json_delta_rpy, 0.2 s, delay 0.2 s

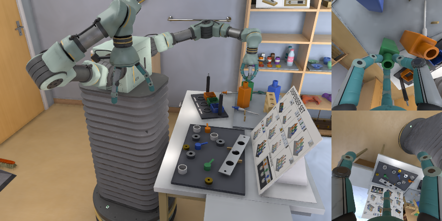R 278 -418 1175, 0 0 -100, 0 100 0, 142, tips 0 -82 147, 71 41 147, -71 41 147. L 592 413 952, 0 0 -100, 17 -99 0, 24, tips 0 23 146, 16 -9 147, -17 -9 147. Base. Camera 726 -1138 1537, -35 81 -47, 92 38 -2

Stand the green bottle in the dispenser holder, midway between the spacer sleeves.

{"left": {"position": {"x": -12.9, "y": -1.9, "z": 9.1}, "rotation": {"roll": 0.0, "pitch": 0.1, "yaw": -1.8}, "grip": 0.05}}
